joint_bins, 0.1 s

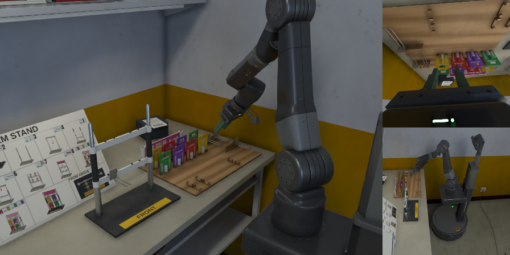R joints 30 25 102 39 27 -59, 481 -230 163, 57 0 -82, 3 100 2, 40. Torso joints 467. Base. Camera -225 886 708, 56 -73 -38, -79 -61 1

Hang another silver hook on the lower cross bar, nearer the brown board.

140 135 122 142 132 106 93 128 128 128 128
